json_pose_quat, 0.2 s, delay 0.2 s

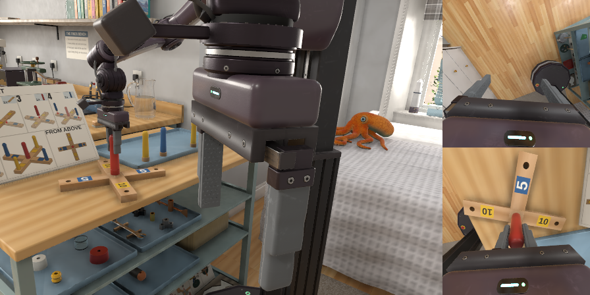R 392 -281 109, 0 0 -100, 39 -92 0, 26. L 375 520 284, 0 1 -100, 0 -100 -1, 110. Base. Camera 487 731 419, -39 -87 -29, -92 39 6
{"right": {"position": [0.392, -0.281, 0.109], "rotation": [0.002, 0.980, 0.197, 0.000], "gripper": 0.026}, "left": {"position": [0.375, 0.520, 0.284], "rotation": [0.003, -1.000, 0.001, 0.000], "gripper": 0.110}, "base": [0.000, 0.000, 0.000]}

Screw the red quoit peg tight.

{"right": {"position": [0.393, -0.281, 0.108], "rotation": [0.002, 0.974, -0.227, -0.002], "gripper": 0.000}, "left": {"rotation": [0.004, -1.000, 0.001, 0.000]}}
